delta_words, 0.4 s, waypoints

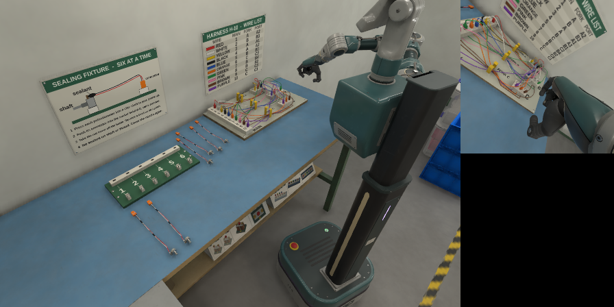R 364 612 1245, 9 99 10, -69 -1 72, 30, tips 15 15 109, 16 78 109, 7 44 74, -10 40 66, -21 39 60. Base. Camera 1608, -1 65 76, 100 1 0

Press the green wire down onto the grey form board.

R right 49 up 4 near 13 tipaway 0 open 28t501479516i499522516m500500500r500500500l500500499 B500500500
